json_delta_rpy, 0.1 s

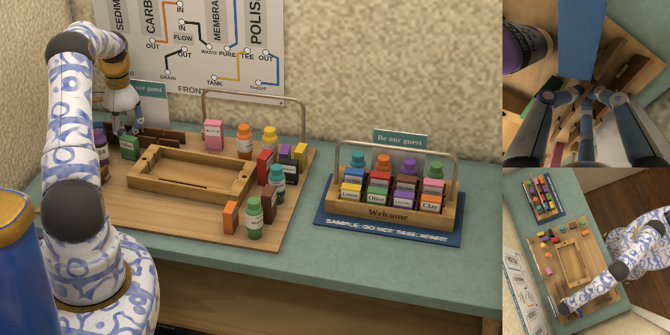R 634 181 40, 0 0 -100, 100 0 0, 1, tips 0 -12 146, 5 4 145, -5 4 144. Base. Camera -830 -599 1091, 78 24 -58, 27 -96 -3

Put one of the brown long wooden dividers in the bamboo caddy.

{"arm": {"position": {"x": 0.1, "y": -1.1, "z": 8.3}, "grip": 0.14}}
